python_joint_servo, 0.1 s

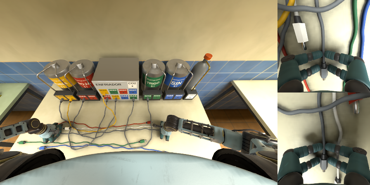R joints 20 51 -75 114 32 -70 77, 264 -178 -8, 1 0 -100, 99 -16 1, 3, tips 19 -9 109, 19 10 109, -19 17 109, -19 -16 108. L joints 18 84 -76 74 104 -33 -23, 248 583 -8, 0 -1 -100, -100 9 0, 2, tips 19 8 109, 19 -10 109, -19 -16 108, -19 16 108. Torso joints 868. Base. Head 0 56. Camera 121 1 716, 56 0 -83, 0 -100 0
right.servo_j([0.341, 0.888, -1.316, 1.985, 0.562, -1.226, 1.342])
right.gripper.move(0.003)
right.move_thumb(0.019, -0.009, 0.109)
right.move_index(0.019, 0.010, 0.109)
right.move_middle(-0.019, 0.017, 0.109)
right.move_ring(-0.019, -0.016, 0.108)
left.servo_j([0.321, 1.461, -1.335, 1.295, 1.820, -0.577, -0.407])
left.gripper.move(0.002)
left.move_thumb(0.019, 0.008, 0.109)
left.move_index(0.019, -0.010, 0.109)
left.move_middle(-0.019, -0.016, 0.108)
left.move_ring(-0.019, 0.016, 0.108)
torso.move(0.868)
base.move(0.000, 0.000, 0.000)
head.move(0.000, 0.977)

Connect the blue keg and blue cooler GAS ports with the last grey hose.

right.servo_j([0.341, 0.879, -1.319, 1.973, 0.560, -1.227, 1.341])
right.gripper.move(0.000)
right.move_thumb(0.019, -0.002, 0.104)
right.move_index(0.019, 0.000, 0.102)
right.move_middle(-0.019, 0.007, 0.102)
right.move_ring(-0.019, -0.007, 0.103)
left.servo_j([0.322, 1.454, -1.336, 1.289, 1.814, -0.577, -0.403])
left.gripper.move(0.000)
left.move_thumb(0.019, 0.002, 0.104)
left.move_index(0.019, 0.000, 0.102)
left.move_middle(-0.019, -0.007, 0.102)
left.move_ring(-0.019, 0.007, 0.102)
